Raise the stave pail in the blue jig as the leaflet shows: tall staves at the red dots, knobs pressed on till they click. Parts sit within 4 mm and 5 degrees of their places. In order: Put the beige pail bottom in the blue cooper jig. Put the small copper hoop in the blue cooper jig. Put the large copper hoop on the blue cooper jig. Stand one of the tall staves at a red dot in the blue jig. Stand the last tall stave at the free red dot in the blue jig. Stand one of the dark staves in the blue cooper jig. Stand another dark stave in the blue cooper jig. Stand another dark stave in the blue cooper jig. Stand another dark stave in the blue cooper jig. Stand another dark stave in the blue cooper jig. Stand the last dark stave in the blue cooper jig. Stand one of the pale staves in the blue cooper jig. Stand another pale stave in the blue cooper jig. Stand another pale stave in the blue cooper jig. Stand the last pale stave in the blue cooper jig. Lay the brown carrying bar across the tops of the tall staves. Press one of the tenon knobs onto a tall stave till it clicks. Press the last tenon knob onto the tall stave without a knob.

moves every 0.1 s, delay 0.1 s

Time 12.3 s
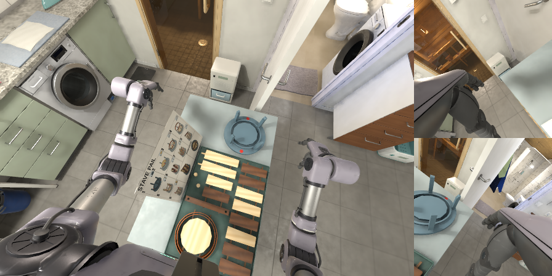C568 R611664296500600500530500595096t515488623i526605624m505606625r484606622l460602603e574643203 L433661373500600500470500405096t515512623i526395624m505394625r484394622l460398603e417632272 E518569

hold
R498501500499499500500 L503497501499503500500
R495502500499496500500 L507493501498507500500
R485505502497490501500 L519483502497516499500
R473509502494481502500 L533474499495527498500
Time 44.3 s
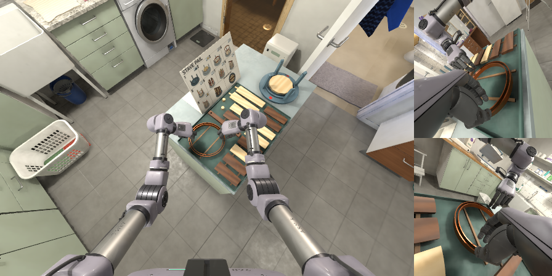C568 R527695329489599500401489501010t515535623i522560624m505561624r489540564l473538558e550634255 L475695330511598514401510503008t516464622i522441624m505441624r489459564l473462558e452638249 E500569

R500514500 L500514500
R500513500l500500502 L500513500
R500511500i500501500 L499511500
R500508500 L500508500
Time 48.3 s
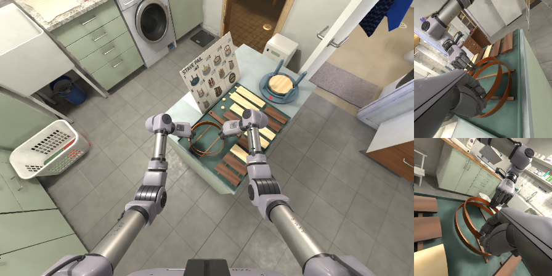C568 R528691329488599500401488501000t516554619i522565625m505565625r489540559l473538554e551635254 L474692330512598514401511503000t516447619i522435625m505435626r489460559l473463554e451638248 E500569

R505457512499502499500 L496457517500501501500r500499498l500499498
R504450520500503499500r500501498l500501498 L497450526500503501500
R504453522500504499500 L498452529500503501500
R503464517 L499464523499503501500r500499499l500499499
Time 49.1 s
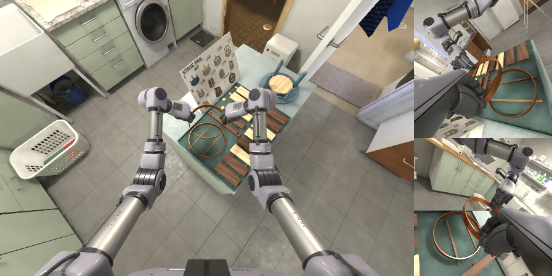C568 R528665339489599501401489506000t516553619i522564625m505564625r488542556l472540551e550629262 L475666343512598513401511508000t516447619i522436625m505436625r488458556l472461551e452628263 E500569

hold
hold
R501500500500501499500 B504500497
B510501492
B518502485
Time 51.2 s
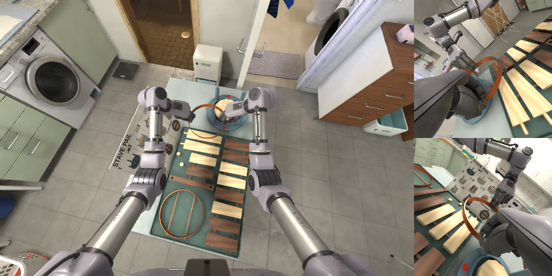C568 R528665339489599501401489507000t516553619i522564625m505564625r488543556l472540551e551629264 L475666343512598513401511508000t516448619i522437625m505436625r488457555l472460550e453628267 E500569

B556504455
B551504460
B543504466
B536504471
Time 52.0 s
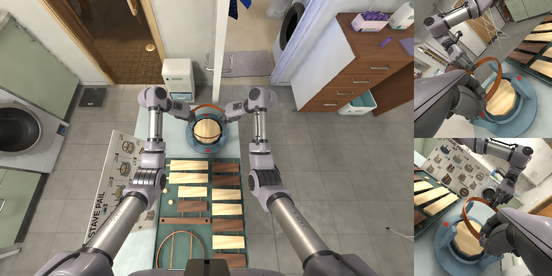C568 R528665339489599501401489507000t516553619i522564625m505563625r488543556l472540551e550629262 L475665343512598513401511508000t516448619i522437625m505436625r488457555l472460550e452628263 E500569

hold
hold
hold
hold
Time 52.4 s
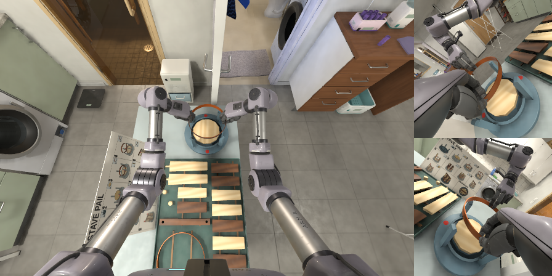C568 R528665339489599501401489507000t516553619i522564625m505564625r488543556l472540551e550629262 L475666343512598513401511508000t516448619i522437625m505436625r488457555l472460550e452628263 E500569

hold
R498506500500500500500 L498506499500500500500
R496513500 L496513499t504482490m500515493
R497524499501500500500t504518490i499485495m500487494 L496523498501499500500
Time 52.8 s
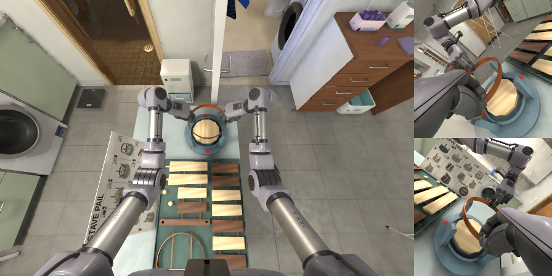C568 R528667339489599501401489507000t516552619i522563625m505563625r488543556l472540551e550629262 L474667343512598513401511508000t516448619i522437625m505437625r488457555l472460550e451628263 E500569

R498533499 L497533499
R500539499 L499539499
R501540500 L499540501500500501500t504481488i499515495m500514493
R501539501 L500539501
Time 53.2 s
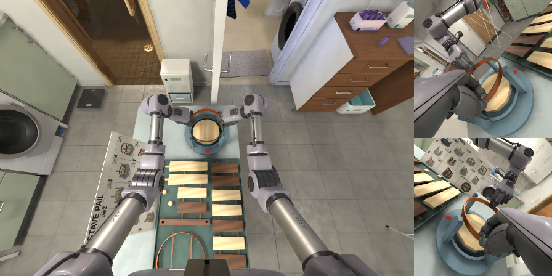C568 R527681339489599501401489506000t516552620i522564625m505563625r488543556l472540551e550629262 L473681342513598513401512508000t516448620i522437625m505437625r488457555l472460550e450629262 E500569

R501537500 L500536500
R501529500 L500528500
R501519500 L499518500
R501509501 L499509501
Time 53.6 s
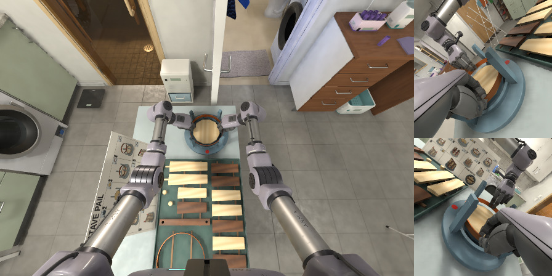C568 R527695339488599501401488506000t516552620i522564625m505563625r488543556l472540551e551627264 L474695342512598513401511508000t516448619i522437625m505437625r488457555l472460550e450626265 E500569

hold
hold
hold
R501500501501499499500 L500500501502500500500
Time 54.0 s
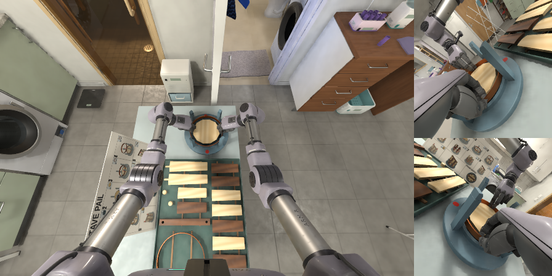C568 R527696339489599501401488506000t516553620i522564625m505563625r488543556l472540551e551627264 L473696342512598513401511508000t516448619i522437625m505437625r488457555l472460550e450626266 E500569

R501501502502499499500 L500500501503499500500
R501502501502500500500 L500502501
R501503500 L500503500
R501504500 L500503500
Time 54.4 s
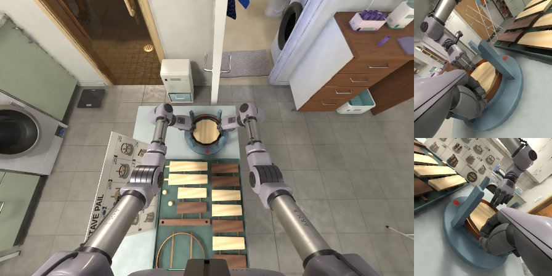C568 R527697339489599503401488505000t516553620i522564625m505563625r488543556l472540551e551627264 L474697343512598516401511507000t516448619i522437625m505437625r488457555l472460550e450627265 E500569

R500504501 L499504500
R500504500 L499505500
R501504500 L500505500
L500505500500500501500
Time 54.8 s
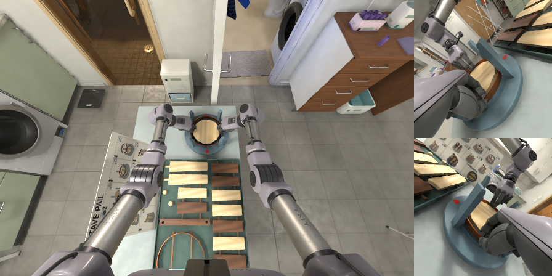C568 R527698340488599504401488505000t516553620i522564625m505563625r488543556l472540551e551626265 L474698343513598516401512508000t516448619i522438625m505437625r488457555l472460550e449626265 E500569

hold
hold
Rt503514492i499488496m500490496 L500504499t503485492i499511496m500510496
Rt501505498i500496499m500497499 L500503499t501495498i500504499m500503499
R501503500t500499500i500501500m500501500 Lt500501500i500499500m500499500
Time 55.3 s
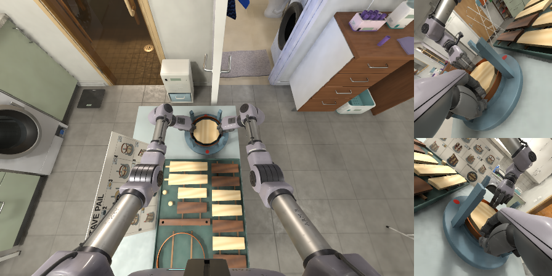C568 R527698340488599504401488505000t516553620i522564625m505563625r488543556l472540551e551626265 L474698343513598516401512508000t516448619i522437625m505437625r488457555l472460550e449626265 E500569

hold
Rt500499500m500501500 Lt500501500m500499500
Rt500499500i500500499m500501500 L501503499t500501500i500500499m500498500
R499502500t500497500i500502500m500503500 L502502499t500502500i500498500m500497500
R499501500m500504500 L502501499t500502500m500496501
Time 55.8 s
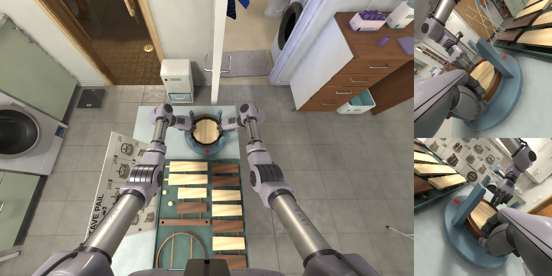C568 R527698340488599504401488505000t516551620i522566625m505564624r488543556l472540551e551626265 L473698343513598516401511508000t516451620i522435625m505437624r488457555l472460550e450627265 E500569

R498497499i500502500m500504501 L502497499m500495501
R498490499500500499500 L502491499
R498475500m500503501 L502476499i500501500m500496501
R499462500t500495501m500499500r500499502l500499502 L501462500i500502500m500500501
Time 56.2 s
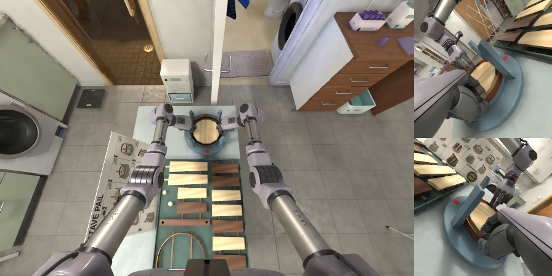C568 R527695339489599504401489505005t516548620i522568625m505568625r488543556l472540551e550628263 L474695342512598516401511508004t516452620i522433625m505432625r488457555l472460550e450628263 E500569

R500456500t499487503i500499500m500498500r500499505l501498505 L500455501t499509502i500503500m500502500r500502504l500502504
R500458500t499486504i500498500m500497500r500499506l501497506 L500457500t499513504m500503500r500501505l500501504
R500456500t499488503i500497500m500497500r500499506l500499505 L501456500t499513504m500503500r500501505l500501504
R500458500i500497500m500497500r500499505l500500504 L501459500t500509502m500503500r500501506l500501505
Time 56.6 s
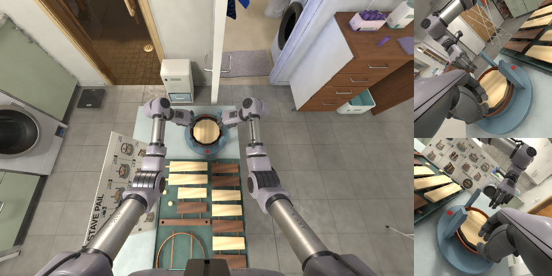C568 R527677340489599504401489505016t515536623i522567625m505566625r488541561l473537556e549630260 L474677342512598517401510507011t515462623i522436625m505434625r488458559l473461554e451630260 E500569

R500469500t500496501i500497500r500499504 L500469500t500505501
R499483501 L500483500t500503501r500501504l500501504
R499493500 L500493500
Lt500501500
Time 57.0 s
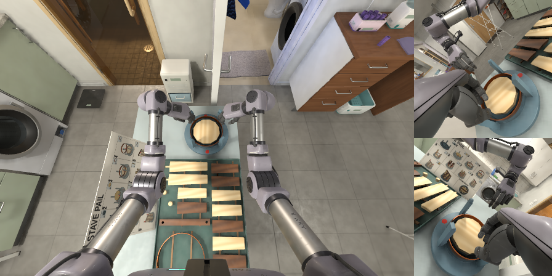C568 R526666340489599504401489505018t515531624i522564625m505564625r489540566l473538559e549629261 L474666342512598516401511508017t515469624i522436625m505436625r489460565l473462559e452630261 E500569

Lr500500501
hold
B499500500
B496500502
B489500506
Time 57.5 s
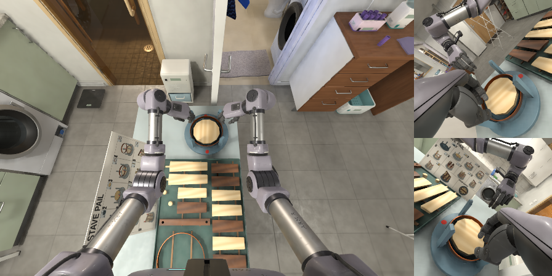C568 R526666340489599504401489505018t515531624i522564625m505564625r489540566l473538559e549629261 L474666342512598516401511508018t515469624i522436625m505436625r489460566l473462560e451630261 E500569

B480500512
B471499516
R500501498 B463499520
B457499524
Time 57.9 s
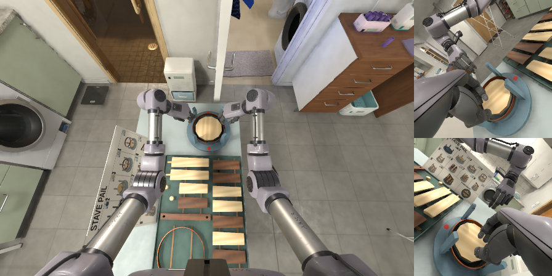C568 R526666340489599504401489505018t515531624i522564625m505564625r489540566l473538559e548629259 L474666342512598516401511508018t515469624i522436625m505436625r489460566l473462560e451630259 E500569

B450499528
B443498532
B439497534
B435497537
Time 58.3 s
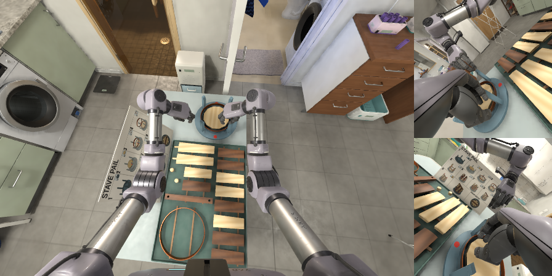C568 R526666339489599504401489505018t515531624i522564625m505564625r489540566l473538559e548629258 L474666342512598516401511508018t515469624i522436625m505436625r489460566l473462560e451630257 E500569

B431497539
B428497540
B427497540
B427497541
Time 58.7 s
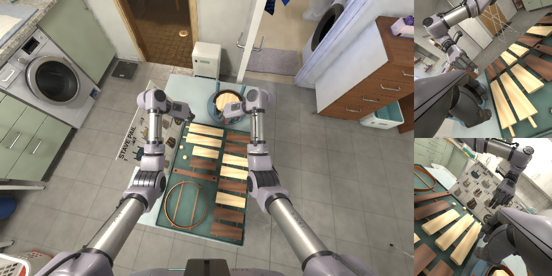C568 R526666339489599504401489505018t515531624i522564625m505564625r489540566l473538559e548629258 L474666342512598516401511508018t515469624i522437625m505436625r489460566l473462560e451630257 E500569

B427497542
B429497540
B430497539
B434497537
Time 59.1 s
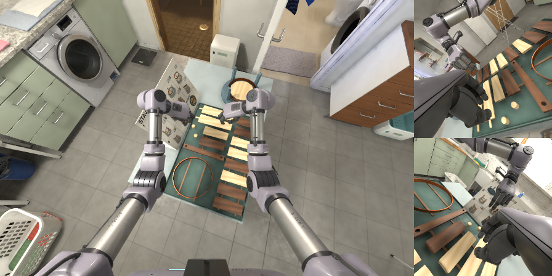C568 R526666340489599504401489505018t515531624i522564625m505564625r489540566l473538559e548629258 L474666342512598516401511508018t515469624i522437625m505436625r489460566l473462560e451630257 E500569

B438498535
B444498531
B450498528
B456499525
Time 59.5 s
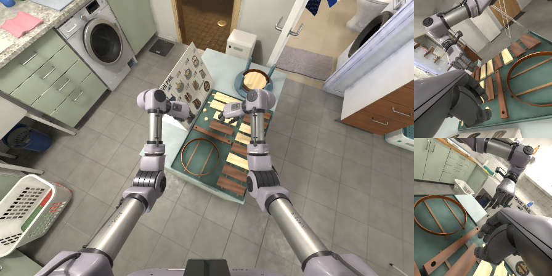C568 R526666339489599504401489505018t515531624i522564625m505564625r489540566l473538559e548629259 L474666342512598516401511508018t515469624i522437625m505436625r489460566l473462560e451630258 E500569

B463499521
B471500516
B479500512
B488500507
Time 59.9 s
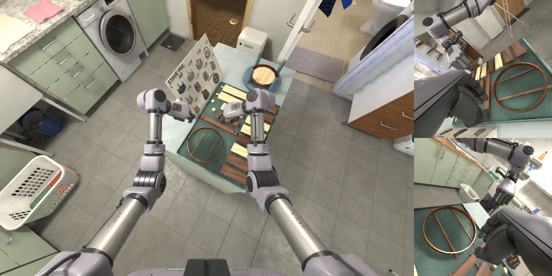C568 R527666339489599504401489505018t515531624i522564625m505564625r489540566l473538559e549629260 L474666342512598516401511508018t515469624i522437625m505436625r489460566l473462560e451630260 E500569

hold
hold
hold
hold
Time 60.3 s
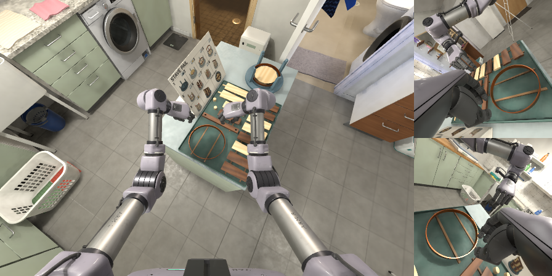C568 R527666340489599504401489505018t515531624i522564625m505564625r489540566l473538559e549629261 L474666342512598516401511508018t515469624i522437625m505436625r489460566l473462560e451630261 E500569

hold
hold
R500504498 L500505498499500499500
R501512495500499501500 L500512493498499499500
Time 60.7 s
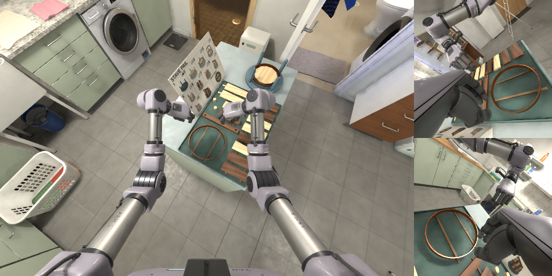C568 R527666339489599504401489505018t515531624i522564625m505564625r489540566l473538559e549630261 L474666342512598516401511508018t515469624i522437625m505436625r489460566l473462560e451630261 E500569

R502528487499497503500 L499527483495498497500
R503541479498495505500 L500540474492497495500
R504548474498495506500 L499547468491496495500
R504546474499496506500 L499545467491496495500
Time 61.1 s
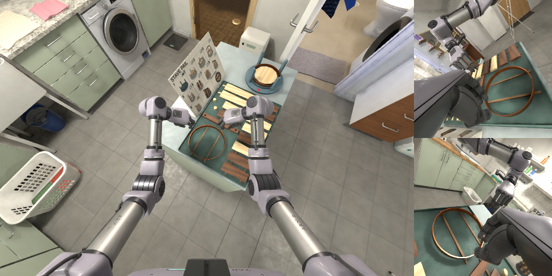C568 R527679333484599501401484501018t515531624i522564625m505564625r489540566l473538559e552634256 L474679334516598508401516503018t515469624i522437625m505436625r489460566l473462560e449635254 E500569

R504531481499498504500 L499531476493497496500
R502516490 L500517487496498498500
R500505498500499501500 L500506496
R500502500
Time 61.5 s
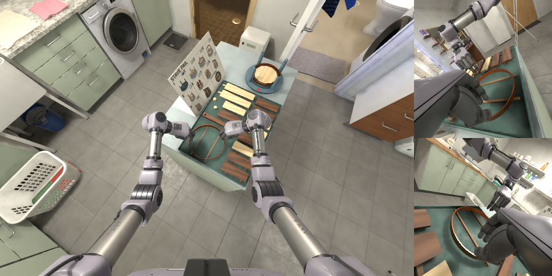C568 R528690326479598500402479498018t515531624i522564625m505564625r489540566l473538559e554636252 L474690325520598501402520498018t515469624i522437625m505436625r489460566l473462560e447638249 E500569

hold
hold
R500506500500500499500 L501507500
R500513500 L501513499
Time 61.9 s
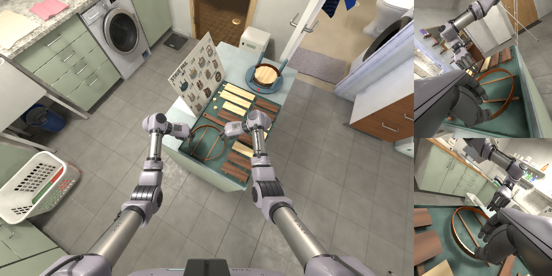C568 R528691326479598500402479497018t515531624i522564625m505564625r489540566l473538559e554636252 L474690325520598501402520498018t515469624i522437625m505436625r489460566l473462560e447638249 E500569

R500516500 L501516499
R501514500 L500515500
R501514500 L500514500
R500513499 L500513500
